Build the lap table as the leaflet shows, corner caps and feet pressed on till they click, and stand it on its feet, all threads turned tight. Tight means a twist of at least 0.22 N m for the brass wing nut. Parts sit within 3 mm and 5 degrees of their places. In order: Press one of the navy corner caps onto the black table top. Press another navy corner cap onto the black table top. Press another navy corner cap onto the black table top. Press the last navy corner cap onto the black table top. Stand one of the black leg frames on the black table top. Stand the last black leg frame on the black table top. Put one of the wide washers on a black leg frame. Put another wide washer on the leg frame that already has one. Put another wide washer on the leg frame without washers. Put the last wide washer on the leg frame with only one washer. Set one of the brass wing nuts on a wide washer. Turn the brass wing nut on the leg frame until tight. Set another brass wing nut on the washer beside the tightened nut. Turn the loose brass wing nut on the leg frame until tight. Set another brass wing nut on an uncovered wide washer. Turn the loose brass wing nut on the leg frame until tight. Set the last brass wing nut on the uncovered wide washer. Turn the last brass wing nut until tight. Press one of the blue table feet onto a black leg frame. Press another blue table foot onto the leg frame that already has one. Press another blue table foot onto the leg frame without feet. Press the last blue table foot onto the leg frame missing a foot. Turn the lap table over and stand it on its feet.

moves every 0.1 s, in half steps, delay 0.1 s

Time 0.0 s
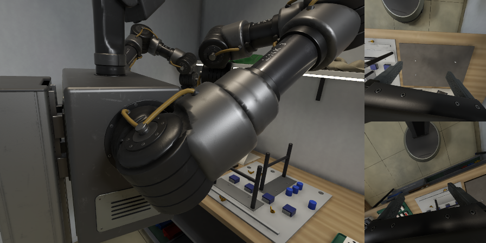C517 R524566394500600500452500588110e567479351 L509580510500600500452500588110e451484506

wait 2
L497498502
L492494506
L488492511502498499500
L481488515
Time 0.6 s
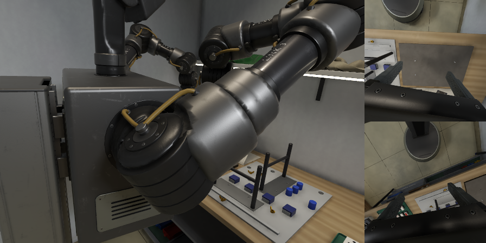C517 R525566394500600500452500588110e567479351 L508579511500600500452500588110e451484507

L476486519501498497500e470492499
L472484519501498497500e462490497
L466482521501496494500e456492499
L463482523e450492498
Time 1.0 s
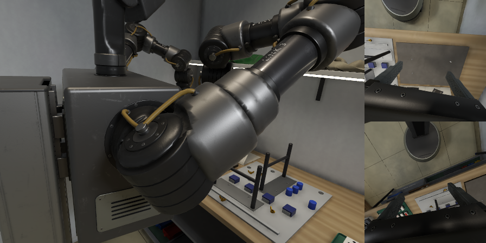C517 R525566394500600500452500588110e567480351 L503576515502600501450501587110e445482507

L457482525499496496500e447496498
L453482523499496496500e442498497
L450484523498496494500e434502497
L448486519497498492500e432506496
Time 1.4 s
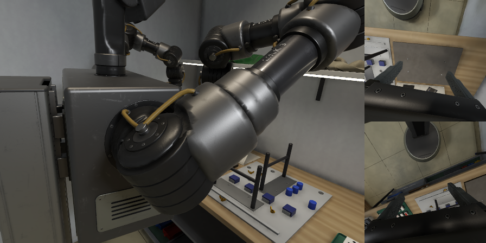C517 R525566394500600500452500588110e567480351 L494572520506600500448503585110e433482506

L447490515496498491500e429510496
L446496510494500492500e427516497
L449502507493500490500e430524497
L452506501492502488500e429530496
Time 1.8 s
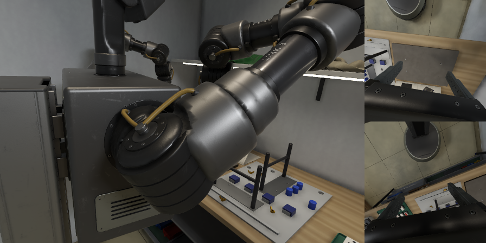C517 R524566394500600500452500588110e567479351 L482571523513599497448510585110e418484506

L457510494491504487500e430538497
L462516487488506486500e434546500
L470522482488508486500e440552501
L478528476487510485500e446560503
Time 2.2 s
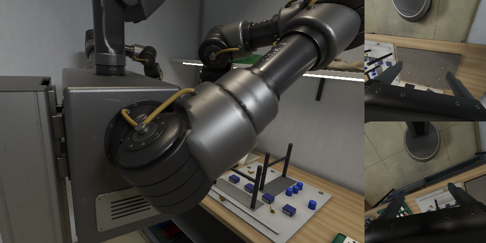C517 R524566394500600500452500588110e567479351 L474574522522597488452521585110e403492506

L488528469486514483500e452564504
L498530462486518480500e460570506
L508532455486520480500e470576509
L519530450486524480500e482576513
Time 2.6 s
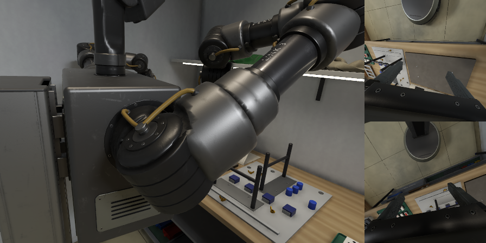C517 R524566394500600500452500588110e567480351 L472580515533591476465535587110e392506507

L530526445488528479500e493574515
L539522441490530478500e504572517
L544516438490532478500e518572519
L548512435491536477500e528568522
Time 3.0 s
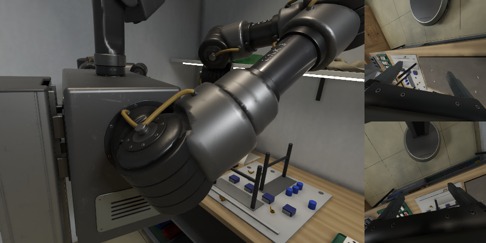C517 R524566394500600500452500588110e567480351 L478585503540583461489547588110e390521510

L553506432494540477500
L554500434497540478500
L553494429498542480500e554542526
L550490431501544480500e562530523
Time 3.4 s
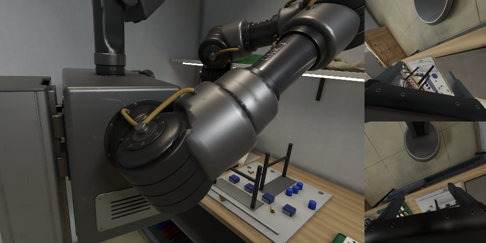C517 R524566394500600500452500588110e567479351 L489586489539574446522549584110e398534514

L546484434504544481500e566518522
L540482435506544481500e568510521
L534480440507544483500e569498518
L530480445510544483500e570484517
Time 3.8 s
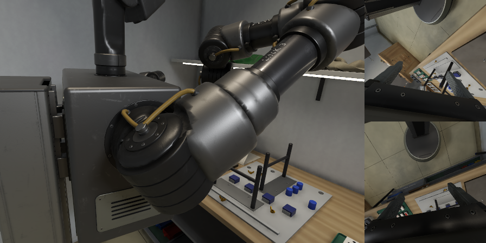C517 R525566394500600500452500588110e567480351 L498583475530571437554542573110e412539519

L526480450513542486500e572476513
L520480455514542488500e570466513
L513480459515540490500e565462506
L509478467518538490500e560452502
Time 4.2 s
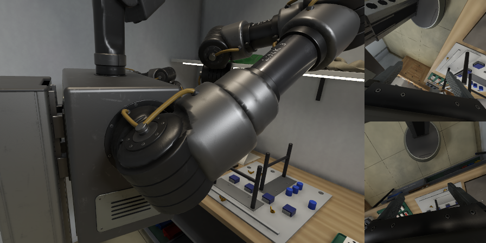C517 R525566394500600500452500588110e567480351 L502579465517575436578529555110e427534522

L505482475519536492500e556452500
L502482479517534493500e549448497
L500484486518530495500e543444492
L499484491519528496500e539440490
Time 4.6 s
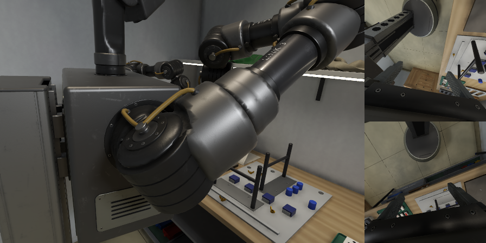C517 R525566394500600500452500588110e567479351 L503575460506582443591518536110e439524522

L495484496518526497500e534442486
L493486497518524497500e529444485
L493486500519522499500e526446485
L493486505517520500500e523450484
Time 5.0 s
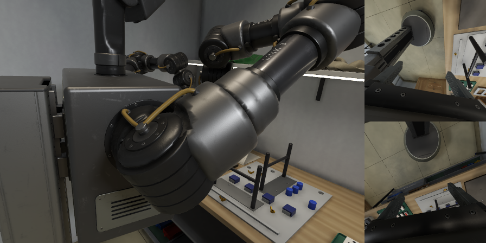C517 R525566394500600500452500588110e567479351 L502572459499589454597512521110e446512519

L493486507514516500500e515452483
L495488506513514501500e511456485
L495490506513512501500e510462486
L495490506510510500500e507468485
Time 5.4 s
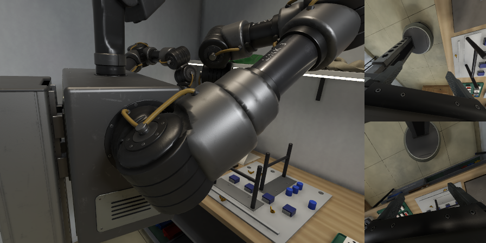C517 R525566394500600500452500588110e567479351 L501569460494593464599511510110e449502516

L495492506510508500500e504470488
L495494506507506500500e503478491
L498496504506504501500
L499496503
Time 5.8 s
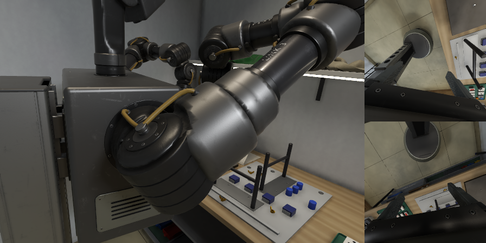C517 R525566394500600500452500588110e567479351 L500568462492595470599510506110e450496513

L498498501
hold
hold
R492488496500512500500
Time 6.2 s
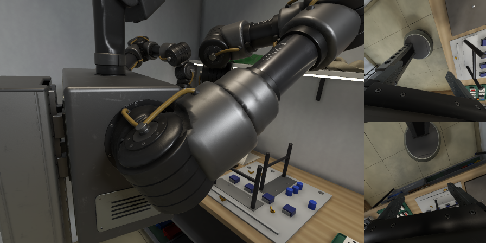C517 R525566394500600500452500588110e567479351 L500568462492595471599510505110e450495513

R484474494500530500500
R475460493500552500500
R469450490500572500500
R465446488500582500500
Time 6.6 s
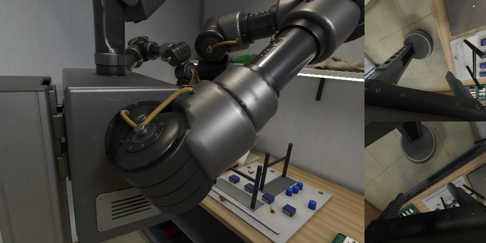C517 R521560393500600500478500597110e565476350 L500568462491595471599510505110e450495513

R468448488500580500500
R473456489500564500500
R480468492500542500500
R489482495498520501500
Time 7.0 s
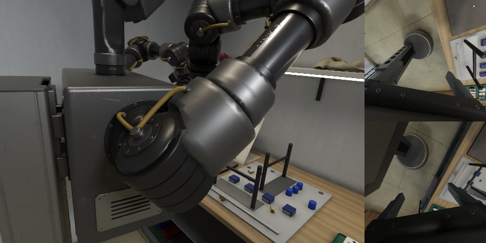C517 R514549390501600500528500596110e560469347 L500568462492595471599510505110e451495513

hold
hold
R500502500500500500500
hold
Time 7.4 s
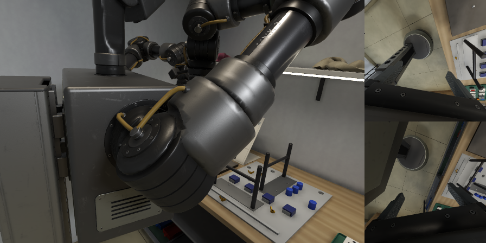C517 R514548390500600500533500594110e559468346 L500568462492595471599510505110e451495513

R500500500
L502498499
L512488492502500499500
L524474481
L542456466506502498500
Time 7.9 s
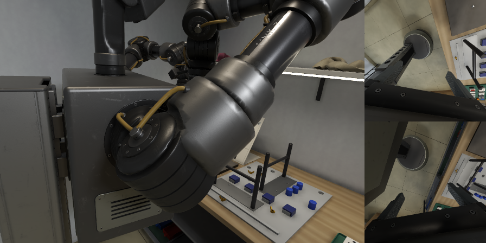C517 R514548390500600500534500594110e559468347 L501567461492595471599510505110e451494512

L557440453510502500500
L569428445513502501500e574426434
L571424441513502498500e564414417
L573422440513502498500e556412405
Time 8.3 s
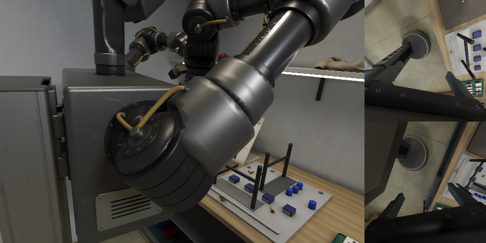C517 R514548390500600499534500594110e559468347 L511555453492597477599510505110e463483503

L569424442512502496500e554424402
L571424441512502496500e548428394
L569426442512500496500e537430382
L571424441514500495500e533438375
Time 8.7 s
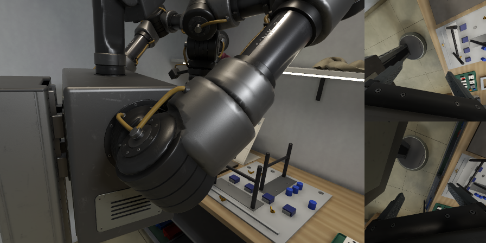C517 R514548390500600500534500594110e559468347 L526539440493599487600507504110e474466481

L571424441514500493500e533450372
L568428440512500492500e530462372
L563434444510498493500e525472375
L546450458508498494500
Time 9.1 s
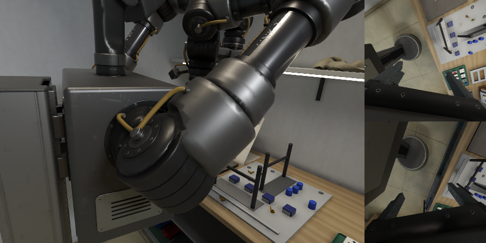C517 R514548390500600500533500594110e559468346 L541523427497600496600503504110e481455454

L532466473
L516484489
hold
hold
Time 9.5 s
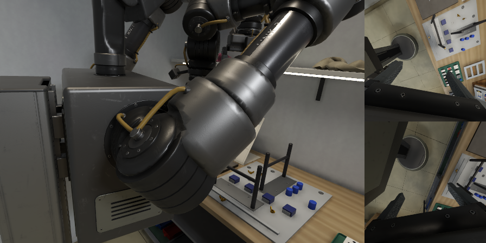C517 R514548390500600500533500594110e559468347 L548515420500600500600500505110e484453438

hold
B499500500
B492500500
B480500500
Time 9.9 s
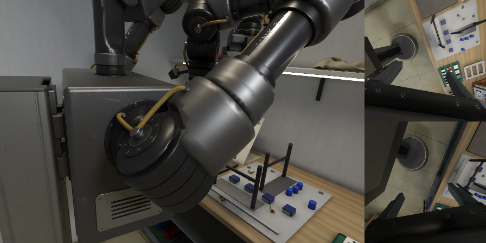C517 R514548390500600500533500594110e559468346 L548516421500600500600500505110e484453438

B465500500
B453500500
R485496493502500499500 B444500500
L491494494 B440500500
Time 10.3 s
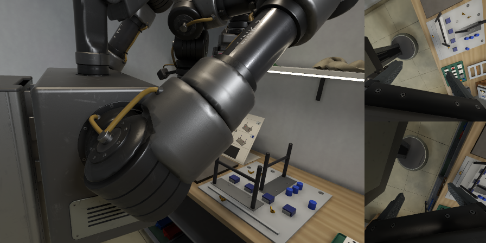C517 R503548384500600499534501594110e547468340 L538516415499600499600501505110e472453432

B440500500
B443500500
B451500500
B461500500
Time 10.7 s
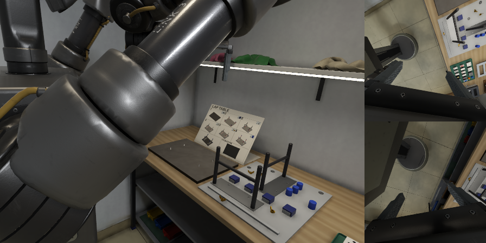C517 R479548371500600500534500594110e525468328 L514515402500600500600500505110e450453419

B475500500
B490500500
B498500503
B501500508
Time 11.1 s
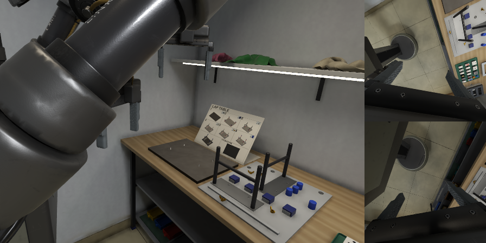C517 R468548365501600500533500594110e515468322 L502515396500600500600500505110e440453414

B501500514
B500500520
B500500527
L493498500 B500500532
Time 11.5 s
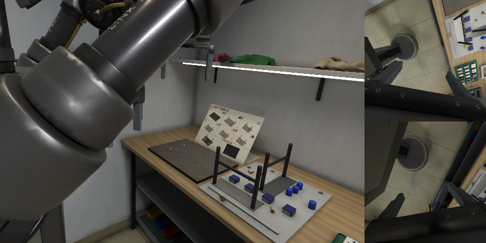C517 R469548368500600500530500595110e515468326 L503516400500600500600501509110e437453415

B500500537
L503502505500500500500 B500500542
B500500548
B500500553
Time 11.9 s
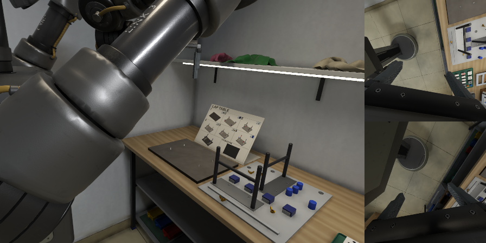C517 R465548375500600500520500598110e516468338 L495516410500600500598500520110e428453418

B500500557
B500500561
B500500565
R501500502 B500500569
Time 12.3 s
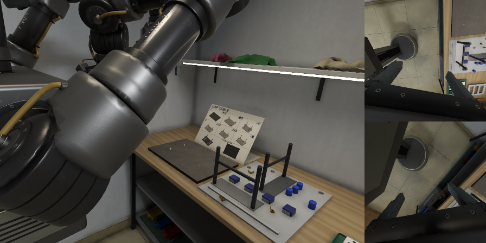C517 R458548384500600500503500600110e514468356 L481515423500600500593500536110e414453420

B500500572
B500500575
B500500580
R497500499 L497500499 B500500581
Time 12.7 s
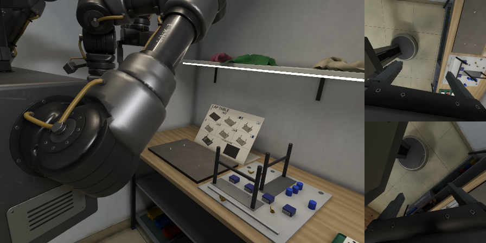C517 R447548393500600500481500598110e508468378 L461515437500600500583500555110e397453420

B500500583
B500500584
B500500586
B500500587
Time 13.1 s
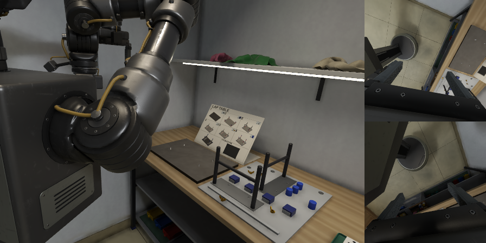C517 R432548401500600500458500591110e495468402 L435516447500600500567500574110e377453415

B500500587
B500500586
B500500587
B500500587
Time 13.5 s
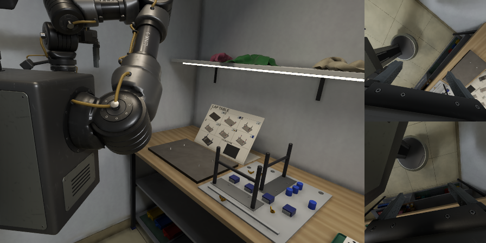C517 R415548405500600500436500577110e476468422 L406516451500600500546500589110e358453404

B500500585
B500500584
B500500581
B500500578
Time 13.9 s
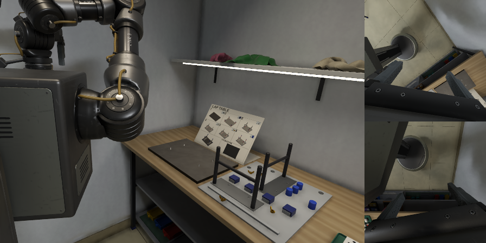C517 R397548405500600500419500558110e452468436 L377516446500600500522500597110e343453389

B500500575
B500500573
B500500568
B500500565
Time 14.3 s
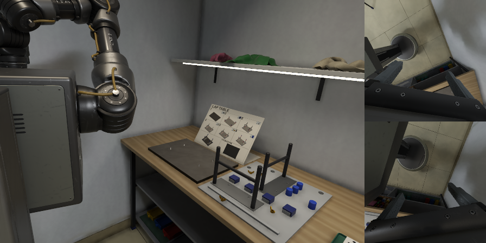C517 R383548401500600500408500538110e429468444 L354515437500600500500500600110e333453373

B500500562
B500500557
B500500552
B500500547
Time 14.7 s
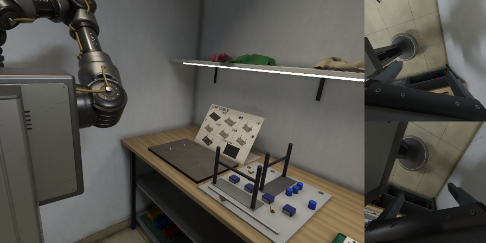C517 R371548395500600500402500521110e409468446 L336515425500600500481500598110e328453359

B500500542
B500500536
L501500502 B500500532
B500500526
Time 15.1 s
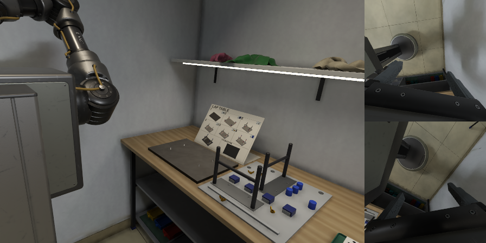C517 R364548390500600500400500508110e395468445 L326515415500600500469500595110e326453348

R501500502 L501500502 B500500520
B500500514
L504500502 B500500508
B501500501
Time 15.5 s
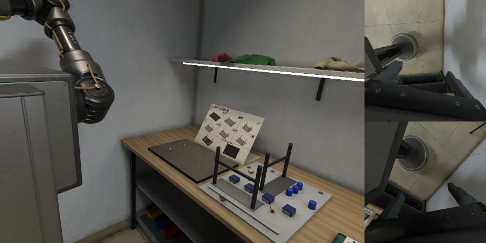C517 R361548387500600500400500501110e388468444 L321515410500600500463500593110e325453343

B504500494
B510500486
R499500503 B516500478
B522500471
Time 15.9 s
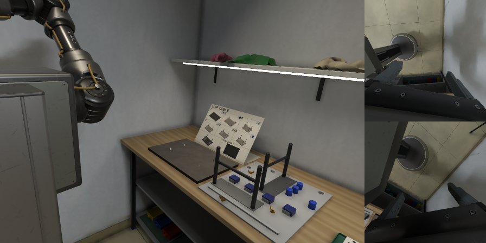C517 R361548388500600500400500503110e388468446 L321515412500600500464500593110e324453346

B528499463
L499500506 B534499455
B538498449
R502500503 B543498444
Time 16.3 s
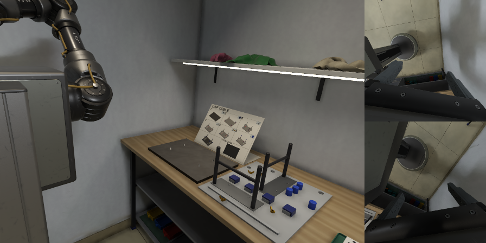C517 R358548401500600500401500513110e392468455 L321515429500600500474500597110e318453363

B547497439
B551497434
L501502502500502500500 B555496429
B557496426
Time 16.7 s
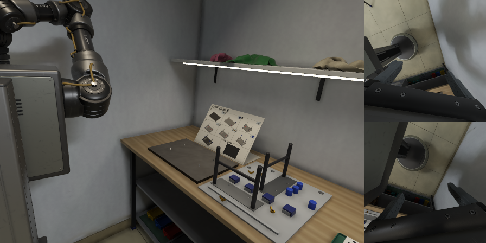C517 R357548424500600500405500531110e400468471 L326515458500600500492500600110e310453393

L504500502 B560496421
R502500503500502500500 B562495420
B563495418
B565495416
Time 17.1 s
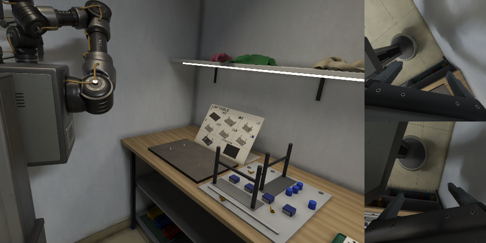C517 R362548453500600500415500553110e414468488 L339515493500600500516500599110e309453433

B564495417
B565495416
R503500498 B564495417
B563495418
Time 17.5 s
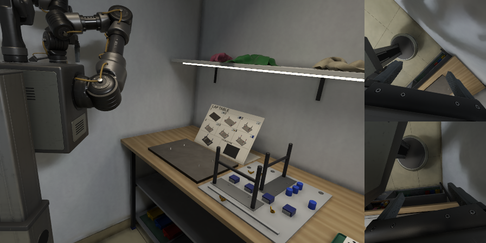C517 R374548482500600500431500572110e433468503 L362515526500600500540500592110e318453476

B560495422
L502498496 B558495425
B556495429
B551496436
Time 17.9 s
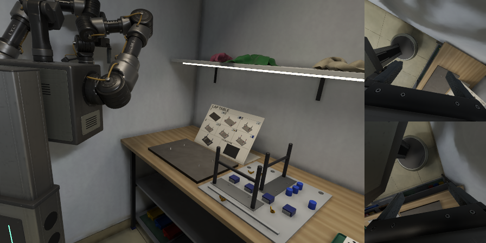C517 R392548505500600500451500587110e455468512 L391515552500600500561500579110e337453513

B548496440
B542497446
B538497452
L497498495 B533498459
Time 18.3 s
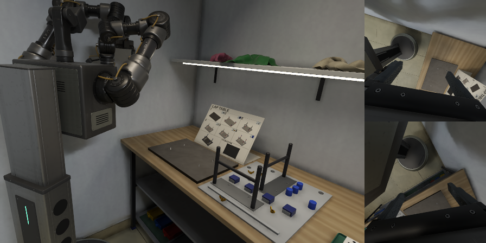C517 R410548521500600500468500595110e473468515 L418516567500600500575500566110e357453539

B528498466
B522498473
R497500499500498500500 L496498498 B517499480
B511499489
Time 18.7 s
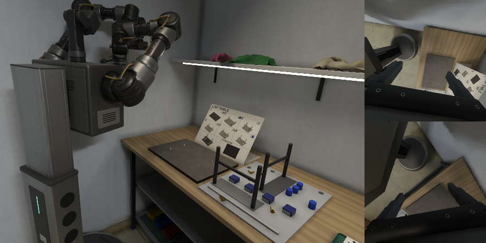C517 R423548528500600500479500598110e484468515 L436516573500600500582500557110e372453553

R494498499 L493498497500498500500
hold
R495498496
Re498494494
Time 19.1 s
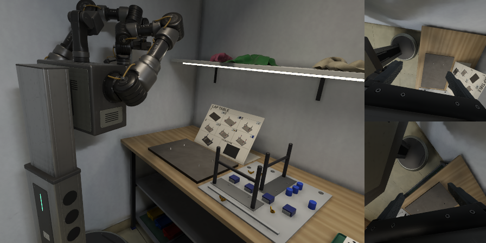C517 R425548530500600500480500598110e486468516 L438516575500600500582500557110e374453555

hold
hold
hold
hold
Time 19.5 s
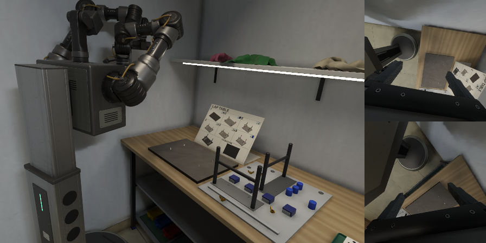C517 R425548530500600500480500598110e486468515 L439516574500600500583500556110e374453555

hold
B500500500
hold
hold
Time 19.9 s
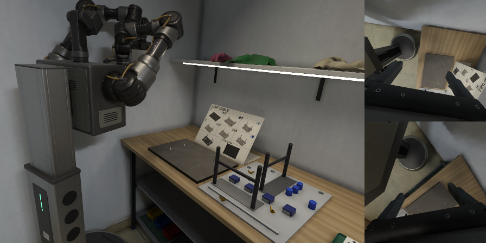C517 R424548530500600500480500598110e486468515 L438515574500600500583500556110e374453555

hold
hold
R500484500
R504472499500502500500
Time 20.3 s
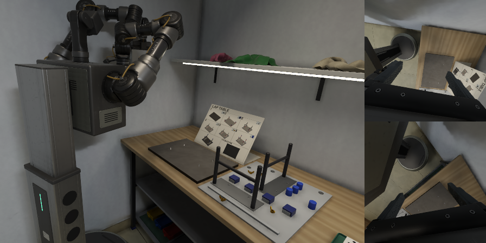C517 R425548530500600500480500598110e486468515 L439515574500600500583500556110e374453555

R519476496497512499500
R543494492493524497497
R576514491489534495500e553500464
R603532487487540495490e572510457
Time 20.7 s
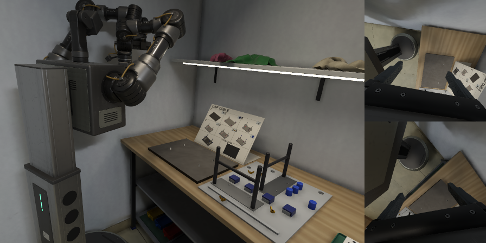C517 R429544529500600498489502599110e490467511 L438515574500600500583500556110e374453555

R617542482486544497500e587532461
R616546478484546499493e590540462
R618548477484546499500e586534445
R617546475487546499493e577528432
